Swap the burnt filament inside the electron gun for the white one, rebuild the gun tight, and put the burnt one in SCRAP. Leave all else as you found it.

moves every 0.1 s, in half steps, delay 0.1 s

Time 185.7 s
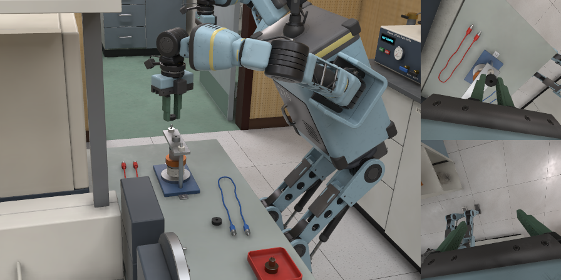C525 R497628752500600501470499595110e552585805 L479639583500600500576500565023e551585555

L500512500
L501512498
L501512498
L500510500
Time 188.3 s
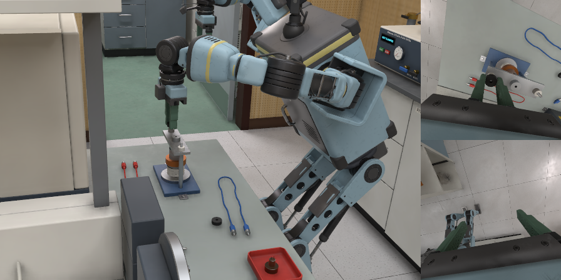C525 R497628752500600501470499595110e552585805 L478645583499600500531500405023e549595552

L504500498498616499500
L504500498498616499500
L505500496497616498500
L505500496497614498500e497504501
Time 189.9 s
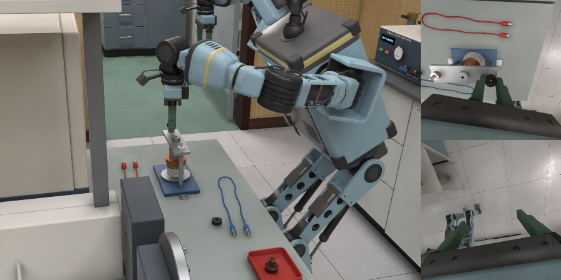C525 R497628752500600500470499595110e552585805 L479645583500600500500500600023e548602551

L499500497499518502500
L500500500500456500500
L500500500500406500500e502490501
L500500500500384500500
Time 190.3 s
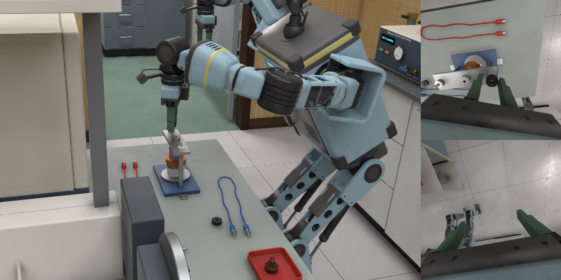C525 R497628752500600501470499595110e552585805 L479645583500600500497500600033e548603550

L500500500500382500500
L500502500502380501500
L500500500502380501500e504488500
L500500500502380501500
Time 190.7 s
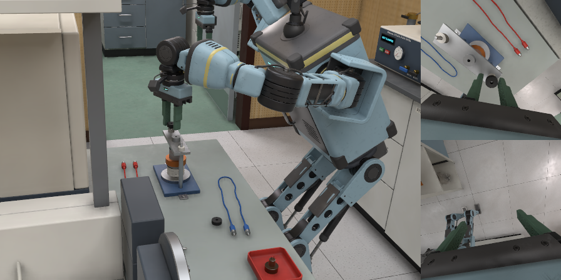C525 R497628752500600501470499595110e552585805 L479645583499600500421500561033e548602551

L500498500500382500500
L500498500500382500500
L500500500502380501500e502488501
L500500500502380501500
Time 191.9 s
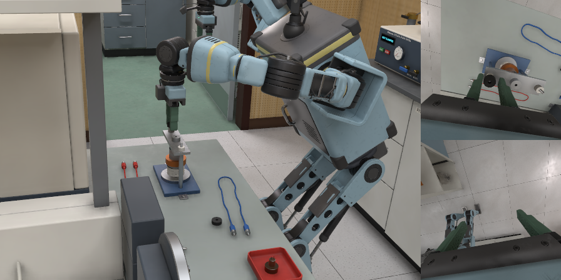C525 R497628752500600501470499595110e552585805 L479645582500600500543500410033e549595552

L500498500502380501500
L501500498500380500500e504482505
L500500500500382500500
L499500502500382500500
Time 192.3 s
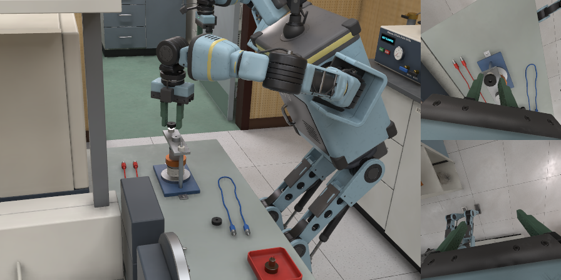C525 R497628752500600501470499595110e552585805 L479645582500600500597500477033e550592553

L500500500502382501500
L500500500502382501500
L500500500502388501483e502480508
L500500500500430500500
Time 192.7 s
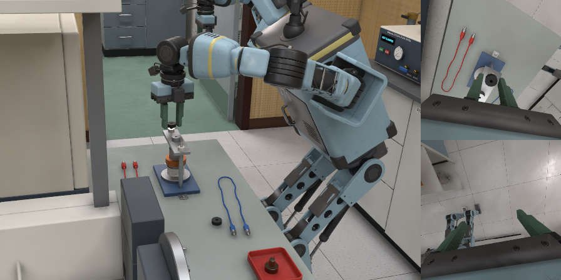C525 R497628752500600501470499595110e552585805 L479645583499600500580501560033e550589553

hold
hold
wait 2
L500498500500500500490
hold
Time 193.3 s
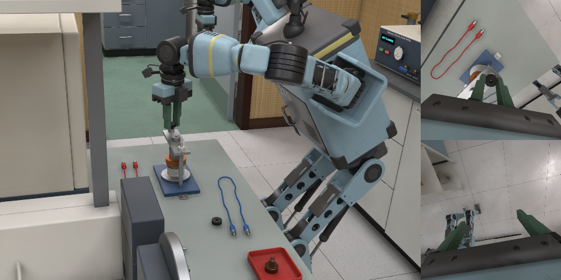C525 R497628752500600501470499595110e552585805 L479645583500600500567501575023e550587554

hold
hold
hold
hold
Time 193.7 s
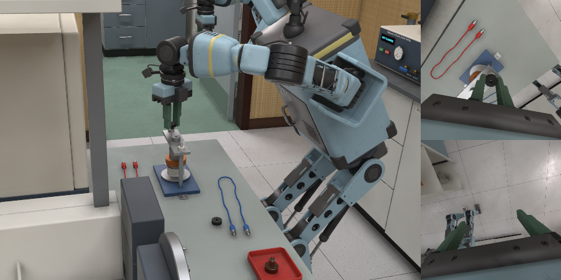C525 R497628752500600501470499595110e552585805 L479645583500600500567500575023e550587554

hold
L500498500500550500500
L500498500500598500500
L500498500500616500500
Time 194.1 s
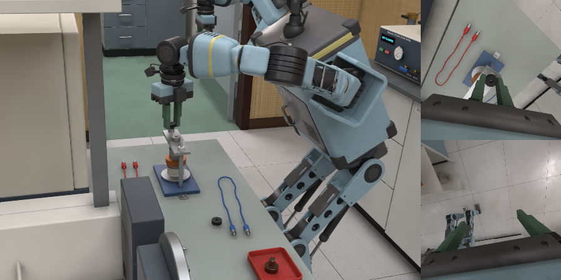C525 R497628752500600501470499595110e552585805 L479645583500600500583500556023e550588554

L500498500498618499500
L500498500498618499500
L502498501500618500500e503508495
L502498501500618500500
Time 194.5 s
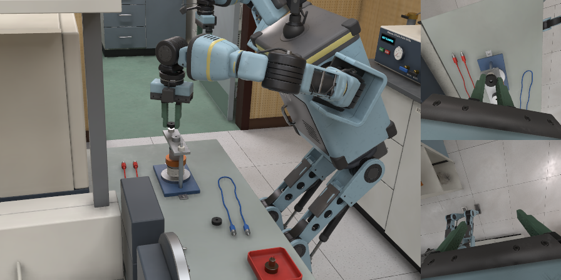C525 R497628752500600501470499595110e552585805 L478645583500600500596500472023e549592553

L503498499498620499500
L503498499500618500500
L503498499498618499500
L505498499498618499500e498504499
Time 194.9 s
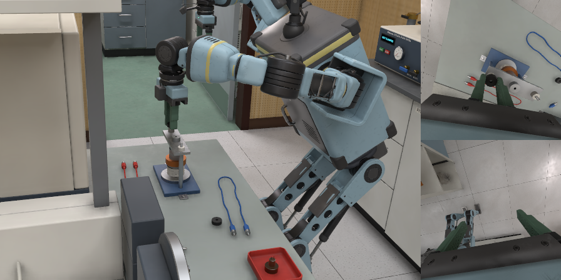C525 R497628752500600501470499595110e552585805 L478645583500600500539500408023e549594552

L505498499498620499500
L504498498498618499500
L505498496498618499500
L505498496498618499500
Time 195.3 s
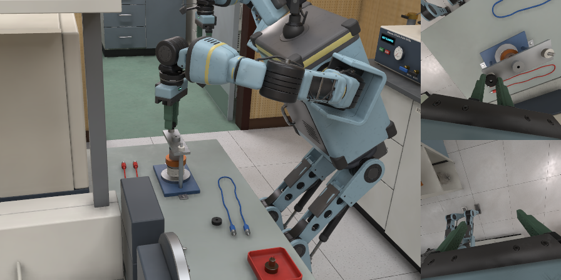C525 R497628752500600500470499595110e552585805 L478645583499600500453500412023e549597551

L505498496498618499500
L503498495497618501500e501502498
L503498495496618500500
L503498495496618500500
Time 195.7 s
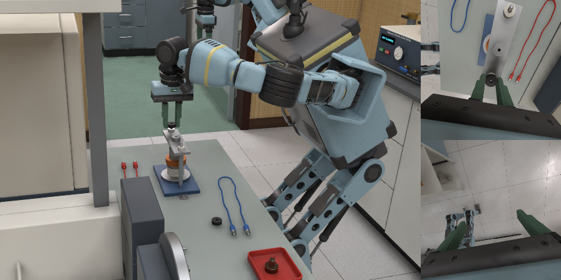C525 R497628753500600501470499595110e552585805 L478645583500600501402500481023e548599551

L501498494497618501500
L501498494497620501500
L501498494497618501500e501504498
L501498494497618501500
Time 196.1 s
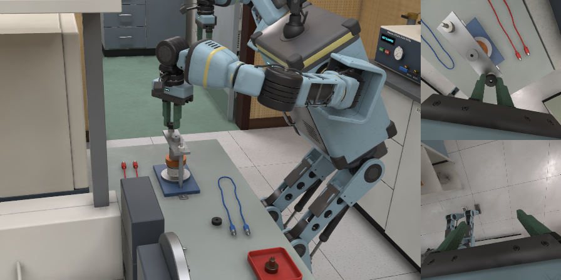C525 R497628752500600500470499595110e552585805 L479645583500600500423500564023e548601551

L500498496497618501500
L500498496497618501500
L500498496497610501510e500498500
L500498496499570502500
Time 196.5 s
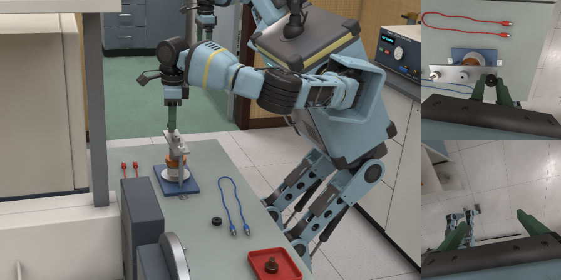C525 R497628752500600501470499595110e552585805 L479645583500600500499500600023e547603551

L499498497499520502500
L500502500500458500500
L499500502500408500500
L499500502500386500500
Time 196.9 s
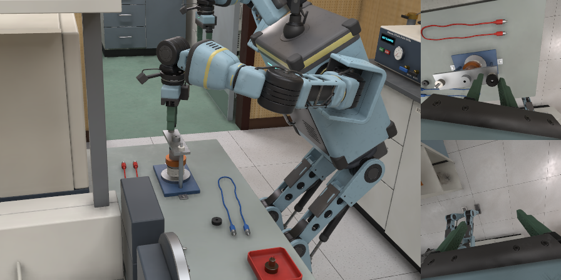C525 R497628752500600501470499595110e552585805 L479645582499600500497500600033e548602550

L500500500500382500500
L500500500502384501500e502490501
L500500500502382501500
L500500500502382501500
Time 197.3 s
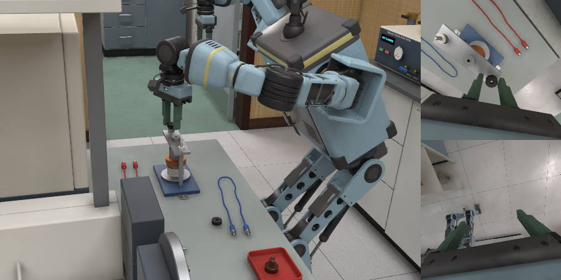C525 R497628752500600501470499595110e552585805 L479645583499600500422500562033e548601551

L500500500502382501500
L500500500500384500500e503486502
L500500500500382500500
L500498500502384501500
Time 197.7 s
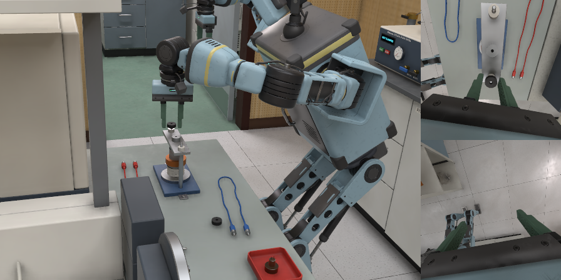C525 R497628752500600501470499595110e552585805 L479645583500600499402500479033e548599551

L500500500502382501500
L500500500502384501500e501488503
L500500500502384501500
L500500500500382500500
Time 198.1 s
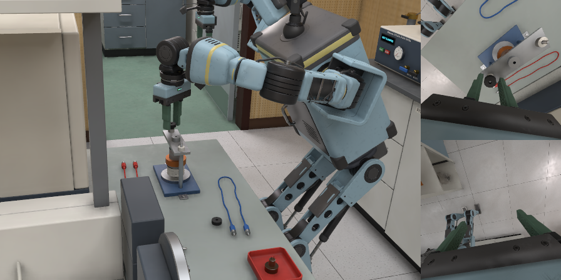C525 R497628752500600501470499595110e552585805 L479645583499600500453500412033e549597551

L502500501500382500500
L499500502502384501500e502484504
L500500500502384501500
L500500500502382501500
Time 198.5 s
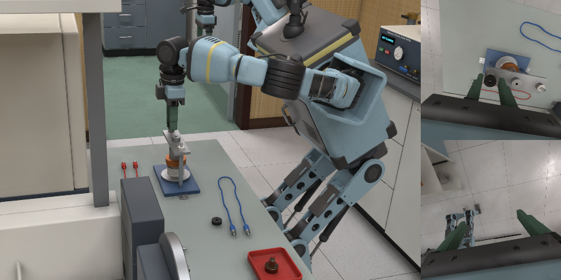C525 R497628752500600501470499595110e552585805 L479645583499600500538500407033e549595552

L500500500500384500500
L500498500500384500500
L500500500502382501500e501482505
L500500500502382501500
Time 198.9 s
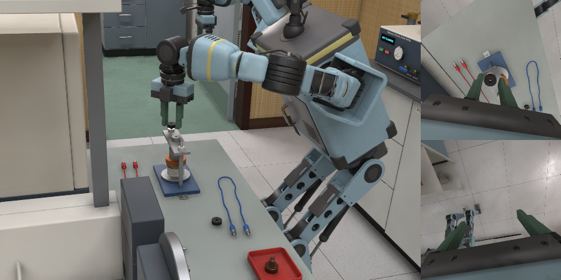C525 R497628752500600501470499595110e552585805 L479645583499600500595500469033e550593552

L500500500500390500483
L500500500500432500500
L500500500
hold
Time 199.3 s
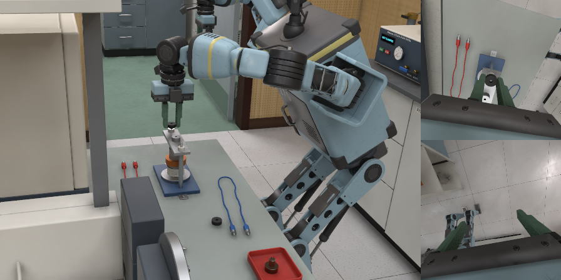C525 R497628752500600501470499595110e552585805 L479645583499600499595501532024e550590553

hold
hold
L500500500501548498500
L501500498501598498500
L501500498500616500500e500508496
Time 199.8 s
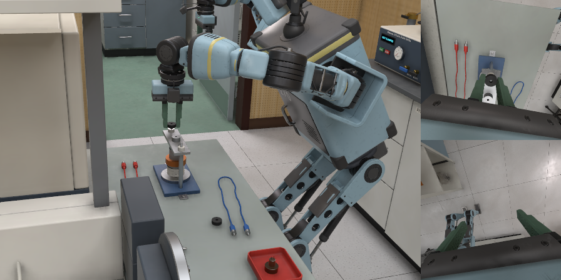C525 R497628752500600501470499595110e552585805 L478645583499600500600501507024e550590553

L503500499498616499500
L503500499498616499500
L503500499498616499500
L503500499498616499500
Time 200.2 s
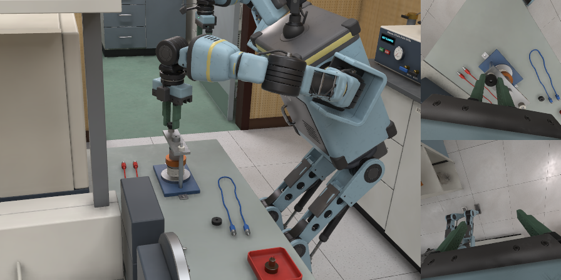C525 R497628752500600501470499595110e552585805 L478645583499600500570501428024e550593552

L503500499498618499500
L504500498498618499500e499508497
L504500498498618499500
L504500498497618498500
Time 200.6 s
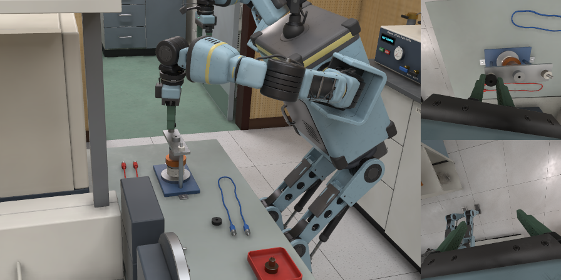C525 R497628752500600501470499595110e552585805 L478645583499600501490501401024e549596551

L504500498496618500500
L505500496497618501500
L503500495498618499500e501504498
L503500495497616498500
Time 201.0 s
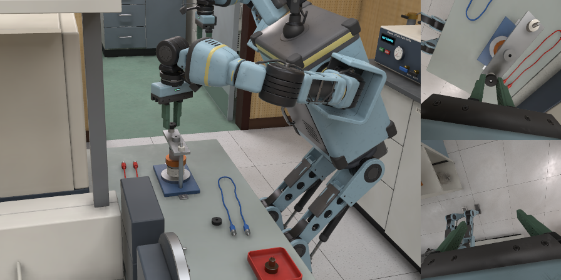C525 R497628752500600501470499595110e552585805 L478645583499600501417500445024e548599551

L503500495496616500500
L503500495497618501500
L503500495497616501500
L501500494497616501500
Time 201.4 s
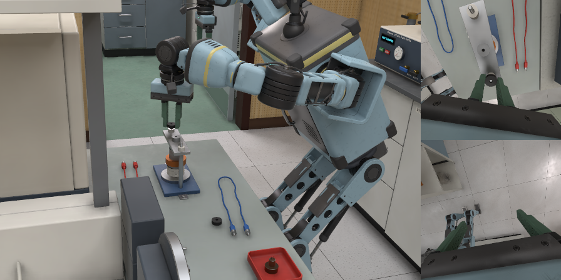C525 R497628752500600500470499595110e552585805 L478645583500600500404500528024e548600551

L500500496498618499500e500504500
L500500496498618499500
L500500496497618501500
L500500496497616501500
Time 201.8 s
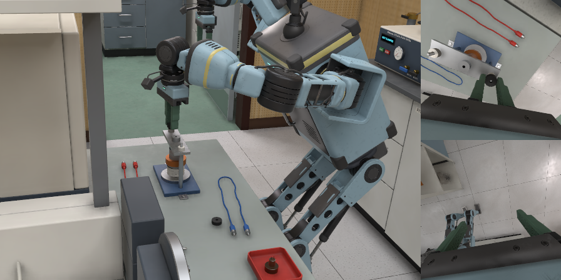C525 R497628752500600500470499595110e552585805 L479645583500600501460499592024e548602551

L500500496498608499510e500502500
L500500496498568499509
L501500498497520501500
L500500500500458500500
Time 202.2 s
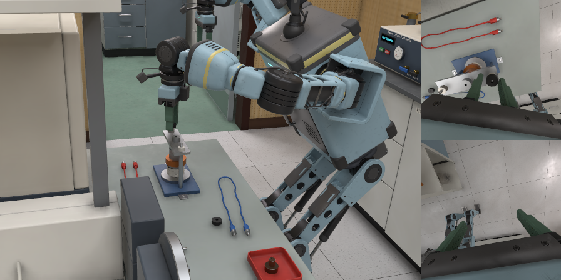C525 R497628752500600501470499595110e552585805 L479645582500600500522500598033e548603550

L500500500500408500500
L499500502500388500500
L499500502500384500500e501488503
L500500500502382501500
